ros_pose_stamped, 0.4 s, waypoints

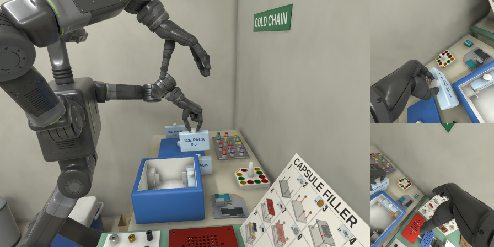R 378 -302 529, 0 0 -100, 100 0 0, 96, tips 15 -12 123, 21 106 124, 4 106 125, -13 107 122, -28 104 102. L 469 -49 252, 1 0 -100, -98 22 -1, 10, tips 15 -28 124, 15 -61 125, 7 -45 63, -10 -43 55, -22 -42 51. Base. Camera 235 -920 628, 20 91 -36, 97 -24 -6
right_pose: {position: {x: 0.3783, y: -0.3025, z: 0.5289}, orientation: {x: 0.707, y: 0.707, z: -0.001, w: 0.000}}
right_gripper: {position: 0.0960}
right_thumb: {thumb_x: 0.0150, thumb_y: -0.0120, thumb_z: 0.1231}
right_index: {index_x: 0.0211, index_y: 0.1056, index_z: 0.1242}
right_middle: {middle_x: 0.0040, middle_y: 0.1063, middle_z: 0.1253}
right_ring: {ring_x: -0.0125, ring_y: 0.1067, ring_z: 0.1216}
right_little: {little_x: -0.0281, little_y: 0.1044, little_z: 0.1022}
left_pose: {position: {x: 0.4685, y: -0.0486, z: 0.2519}, orientation: {x: -0.624, y: 0.781, z: -0.005, w: 0.004}}
left_gripper: {position: 0.0100}
left_thumb: {thumb_x: 0.0151, thumb_y: -0.0282, thumb_z: 0.1243}
left_index: {index_x: 0.0154, index_y: -0.0613, index_z: 0.1254}
left_middle: {middle_x: 0.0068, middle_y: -0.0451, middle_z: 0.0626}
left_ring: {ring_x: -0.0101, ring_y: -0.0434, ring_z: 0.0555}
left_little: {little_x: -0.0219, little_y: -0.0417, little_z: 0.0506}
base: {forward: 0.0000, left: 0.0000, turn_left: 0.000}

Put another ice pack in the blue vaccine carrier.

right_pose: {position: {x: 0.3773, y: -0.3027, z: 0.5292}, orientation: {x: 0.707, y: 0.707, z: -0.001, w: 0.001}}
right_thumb: {thumb_x: 0.0149, thumb_y: -0.0120, thumb_z: 0.1231}
left_pose: {position: {x: 0.3518, y: -0.0812, z: 0.2603}, orientation: {x: -0.623, y: 0.782, z: -0.001, w: 0.002}}
left_gripper: {position: 0.0000}
left_thumb: {thumb_x: 0.0162, thumb_y: -0.0439, thumb_z: 0.1203}
left_index: {index_x: 0.0174, index_y: -0.0472, index_z: 0.1205}
left_middle: {middle_x: 0.0068, middle_y: -0.0451, middle_z: 0.0625}
left_ring: {ring_x: -0.0102, ring_y: -0.0437, ring_z: 0.0552}
left_little: {little_x: -0.0215, little_y: -0.0417, little_z: 0.0506}
base: {forward: 0.0000, left: -0.0001, turn_left: 0.000}
